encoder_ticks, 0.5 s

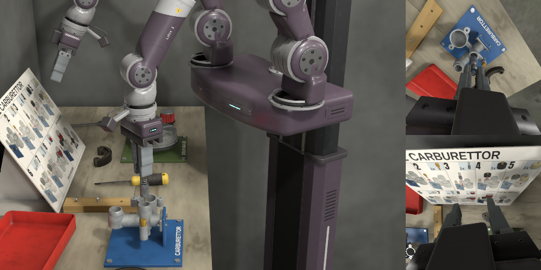R joints 20 11 18 113 1 14 -1, 461 -334 1117, 39 -14 -91, -34 -94 0, 51. L joints -10 21 32 95 0 32 -165, 432 124 1013, -1 0 -100, -9 100 0, 12. Torso joints 809. Base. Camera 935 1192 1583, -48 -79 -39, -85 52 0
2276,2168,2253,3330,2057,2209,2040,51,1937,2286,2413,3130,2051,2415,169,12,809,0,0,2048

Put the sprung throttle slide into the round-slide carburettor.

2276,2168,2253,3331,2057,2209,2040,51,1938,2308,2425,3121,2051,2389,169,8,809,0,0,2048
